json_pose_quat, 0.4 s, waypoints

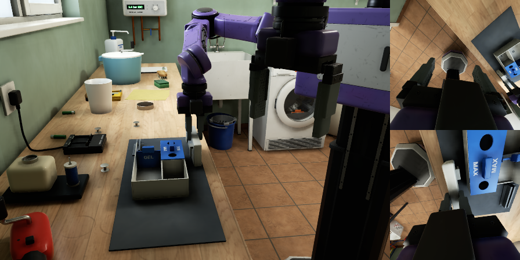R 398 -311 933, 0 0 -100, 82 -58 0, 21. L 576 82 1130, 0 0 -100, 0 -100 0, 94. Camera 967 309 1279, -63 -68 -37, -74 68 0
{"right": {"position": [0.398, -0.311, 0.933], "rotation": [0.001, -0.887, -0.461, 0.001], "gripper": 0.021}, "left": {"position": [0.576, 0.082, 1.130], "rotation": [0.000, -1.000, 0.000, 0.000], "gripper": 0.094}}

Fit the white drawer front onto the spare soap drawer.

{"right": {"position": [0.411, -0.303, 0.991], "rotation": [0.002, -0.940, -0.341, -0.007], "gripper": 0.000}, "left": {"position": [0.575, 0.082, 1.130]}}
